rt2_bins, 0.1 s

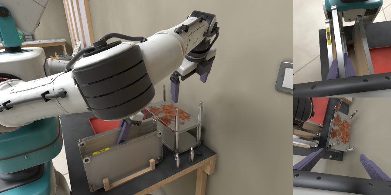R 591 -203 360, 30 48 -82, 93 3 36, 128. L 329 -101 146, -42 3 -91, -3 100 5, 14. Base. Camera 192 -678 582, 39 84 -38, 89 -44 -5

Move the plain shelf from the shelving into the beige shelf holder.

0 128 128 128 128 128 128 0 128 128 128 128 128 128 253 128 128 128
